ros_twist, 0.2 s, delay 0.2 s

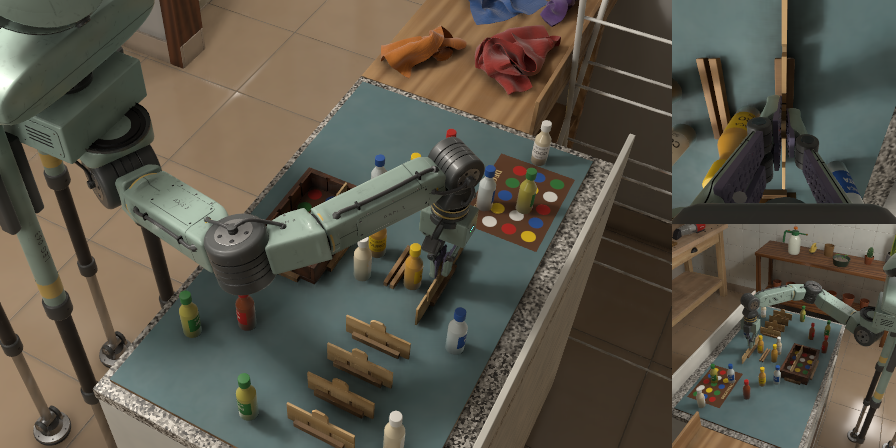R 776 171 67, 0 0 -100, 100 -1 0, 4. Base. Camera 1096 -781 1273, -33 58 -74, 87 49 0

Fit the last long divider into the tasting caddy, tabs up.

twist: {linear: {x: 0.000, y: 0.000, z: 0.104}, angular: {x: 0.00, y: 0.00, z: 0.00}}
gripper: {position: 0.000}
cmd_vel: {linear: {x: 0.000, y: 0.000}, angular: {z: 0.00}}
